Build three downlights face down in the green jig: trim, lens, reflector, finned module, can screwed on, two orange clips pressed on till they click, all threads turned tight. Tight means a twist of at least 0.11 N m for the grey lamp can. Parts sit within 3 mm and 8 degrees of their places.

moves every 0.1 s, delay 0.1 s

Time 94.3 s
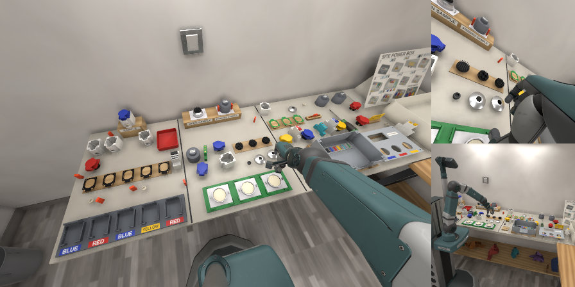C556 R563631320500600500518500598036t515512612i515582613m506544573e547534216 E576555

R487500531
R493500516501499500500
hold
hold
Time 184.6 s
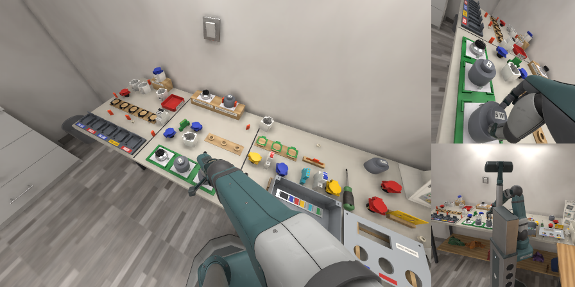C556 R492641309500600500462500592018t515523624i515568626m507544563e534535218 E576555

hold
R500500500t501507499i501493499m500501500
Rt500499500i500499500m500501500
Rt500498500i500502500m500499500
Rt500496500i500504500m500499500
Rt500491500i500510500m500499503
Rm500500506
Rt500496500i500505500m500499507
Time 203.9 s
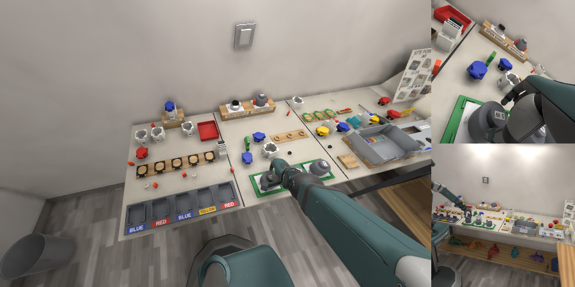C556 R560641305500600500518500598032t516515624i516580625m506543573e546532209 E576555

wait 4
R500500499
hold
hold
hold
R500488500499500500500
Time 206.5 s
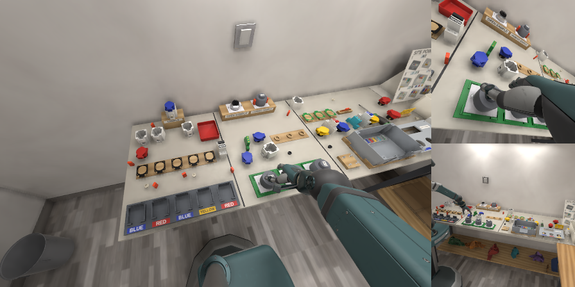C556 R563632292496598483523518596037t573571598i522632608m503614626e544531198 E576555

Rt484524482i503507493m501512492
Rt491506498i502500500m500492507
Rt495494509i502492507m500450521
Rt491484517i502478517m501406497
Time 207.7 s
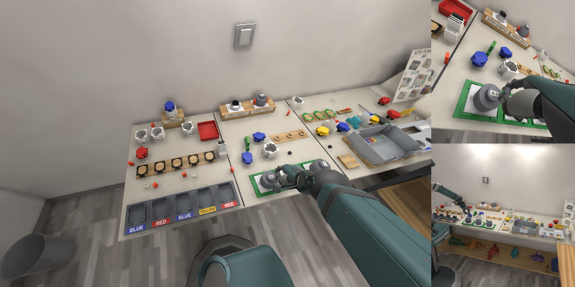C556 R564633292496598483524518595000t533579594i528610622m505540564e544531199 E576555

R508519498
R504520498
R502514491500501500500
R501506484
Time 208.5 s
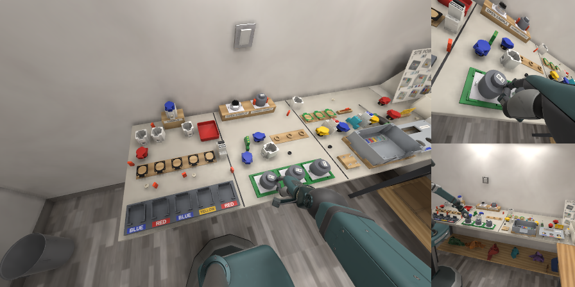C556 R564640284495599485527516595000t533578595i528613620m505540564e544531197 E576555

R482502495498494500500i501495502
R481502501498494500500i502495502
R483502508498494500500i502496502
R485503513498495500500i502497501
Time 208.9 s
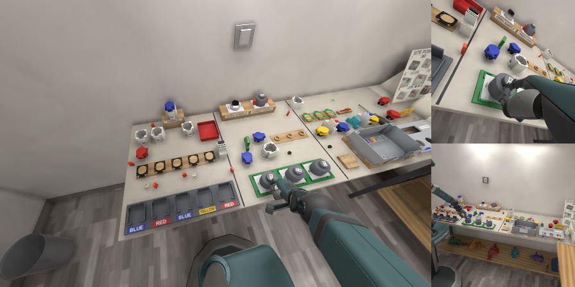C556 R558640283497599485520516597000t533578595i527609622m505540564e543531193 E576555

R489503517498496501500i503498500
R494504520i503500500
R500503520i502502499
R506503519498500500500
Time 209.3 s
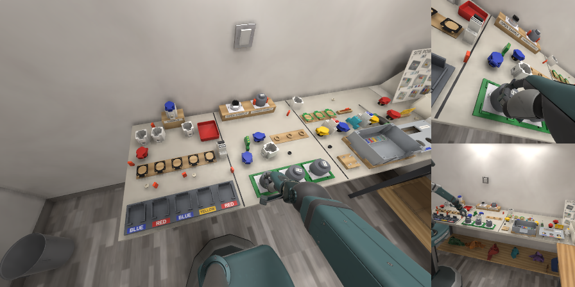C556 R555640290497599485516516597000t533578595i529606623m505540564e544531199 E576555

R511503515498502500500i501503499
R515503511498503500500i500504499
R517503504498504500500i500504499
R519503499499505500500i499504498
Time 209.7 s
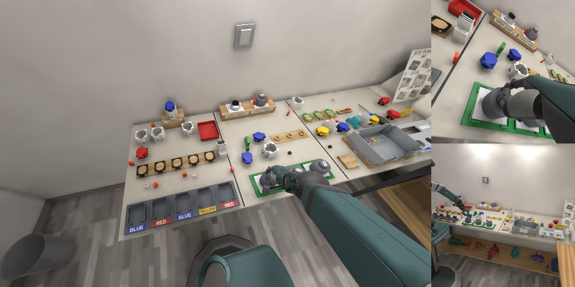C556 R559640296497599484519516597000t533578595i530607622m505540564e545532205 E576555

R518503492499505500500i499504498
R516503487498505500500
R512502483498504500500i498502500
R508502480i498501500
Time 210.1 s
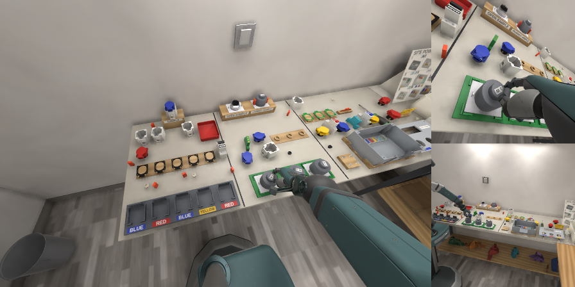C556 R565641291495599484526516595000t533578595i530613620m505540564e546531203 E576555

R502502478
R496501479i498497501
R491501483499499500500i499497502
R487501487499497500500i499496502
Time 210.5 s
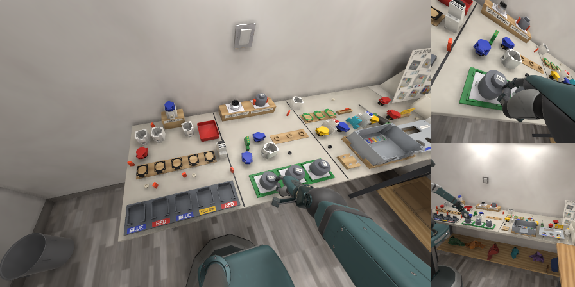C556 R564641285496599484526516595000t533578595i528615619m505540564e544531198 E576555

R484501493499495500500i500495502
R481501499498494500500i501493503
R482502507498494500500i502494502
R484503513499494500500i502496502
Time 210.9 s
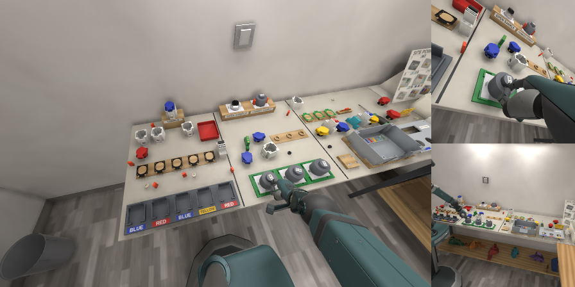C556 R558641283497599484520516597000t533578595i526610621m505540564e543531194 E576555

R488503517i503497501
R492504520498497501500
R499504522i504503498
R505504519498500500500i503502499
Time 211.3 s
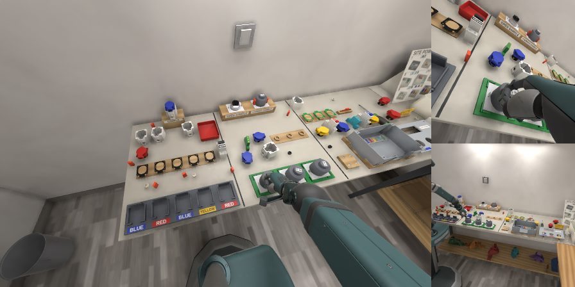C556 R555641289497599485516516597000t533578595i528605623m505540564e544531198 E576555

R510504516498502500500i503504499
R514503512498503500500
R517503507498504500500i500505498
R519503501498505500500
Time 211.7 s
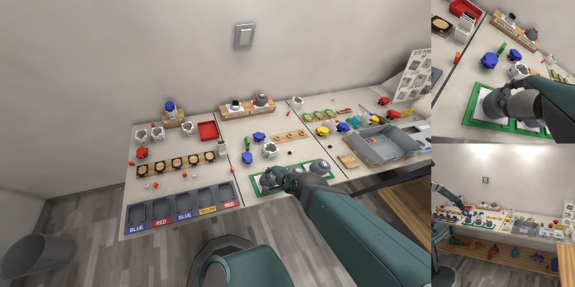C556 R558641295497599484519516597000t533578595i531607622m505540564e545532205 E576555

R519503494498505500500i499504498
R517503489498505500500i499504499
R513503484499504500500i498503499
R509502482499503500500i497501500
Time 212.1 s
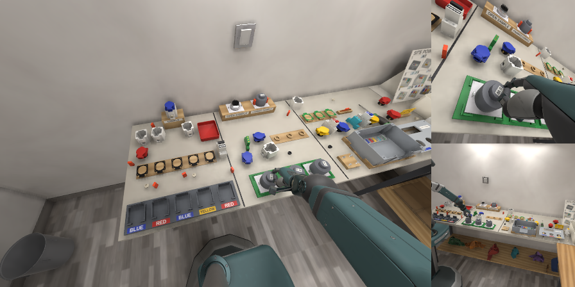C556 R564641293495599484525516595000t533578595i531612620m505540564e546532205 E576555

R506497486i497499501
R504491493i497498501
R503479499i499497501
R502472500i500497501
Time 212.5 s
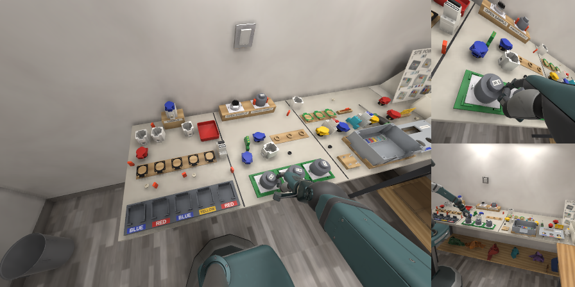C556 R566639288495599484527517595000t533578595i528612621m505540564e545531200 E576555

R501478499
hold
hold
R500500500
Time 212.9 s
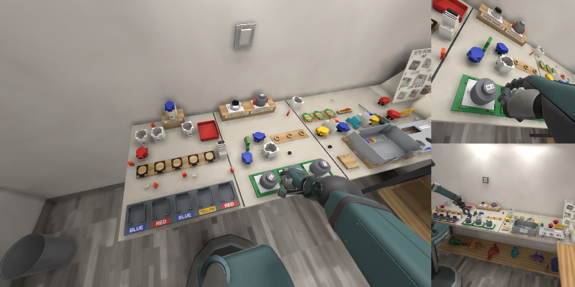C556 R566632288495599484527517595000t533578595i528610621m505540564e543531195 E576555

R501499501
R509499504500502500500
R519500508500505500500
R530500511500507500500
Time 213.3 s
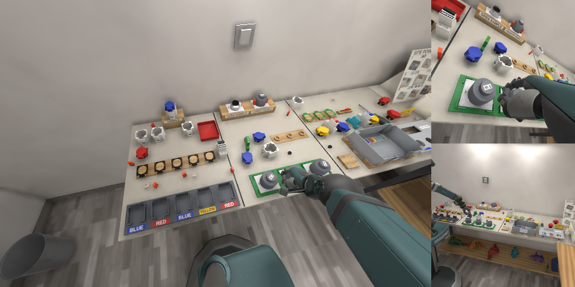C556 R568632290495599483529517594000t533578595i528610621m505540564e544531196 E576555

R538500514500509500500
R545500517500509500500
R547502517500509500500
R539510513500507500500
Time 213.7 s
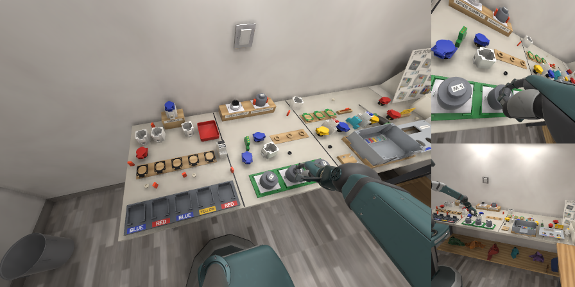C556 R584632296493598484540518590000t533578595i528610621m505540564e548532205 E576555

R526518508500504500500
R513521503501502499500
R505518499
R501511491501501500500
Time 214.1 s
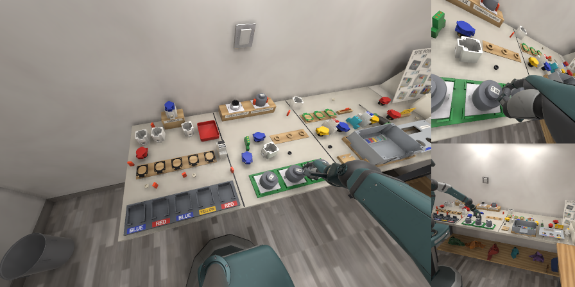C556 R592639299492598484545518587000t533578595i528610621m505540564e553534214 E576555

R500505484500502500500
R496502480
R491502480499500500500
R486502484499498500500i500496501
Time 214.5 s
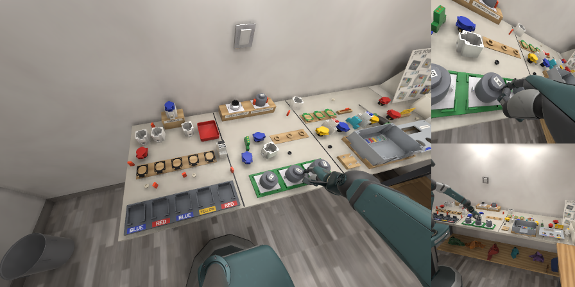C556 R591640294492599486547516587000t533578595i528613620m505540564e552533212 E576555

R483501489499497500500
R481501496499496501500i501496502
R481501502498495501500i501496502
R484502509498495501500
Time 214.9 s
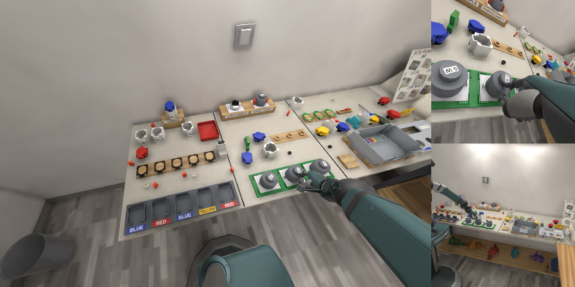C556 R585640290493599486543516589000t533578595i528610621m505540564e549532207 E576555

R486502514499495500500i502497501
R491503518499496500500
R496503521499497500500
R503503521
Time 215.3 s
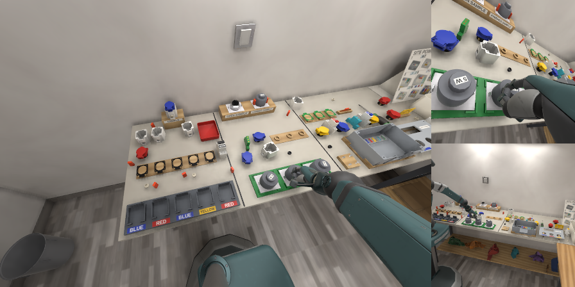C556 R581640296494599485538516591000t533578595i529607622m505540564e549532209 E576555

R508503519i501501499
R512503514498501501500i501502499
R516503510498503501500i501503499
R518503503499504501500
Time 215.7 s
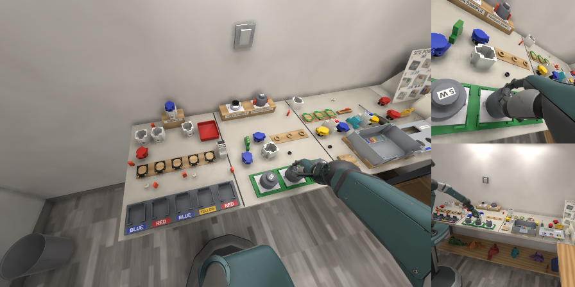C556 R585640303494599485538516591000t533578595i529607622m505540564e552534215 E576555

R519503497499504500500i500503499
R517503490499504500500i500504499
R515502485499504500500i499503499
R509502481498504501500
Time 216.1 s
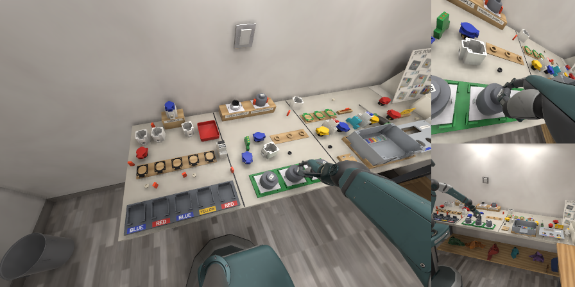C556 R591641301493599486543516589000t533578595i531611621m505540564e554534216 E576555

R504502479498503501500i498500500
R498501479i497498501
R493501480499500500500i498496502
R488501484499499500500
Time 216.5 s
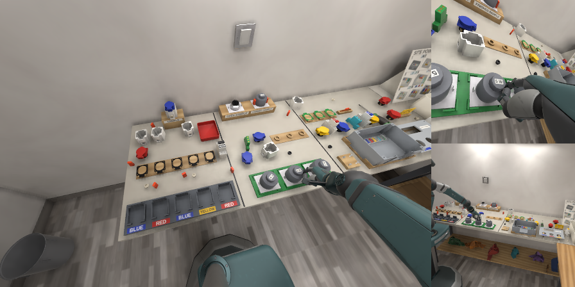C556 R591641294492599485546517587000t533578595i529614620m505540564e552533212 E576555

R484501489499497500500i499495502
R482502496499496500500i500495502
R481502502499495500500i501494502
R483502509499495501500i502495502
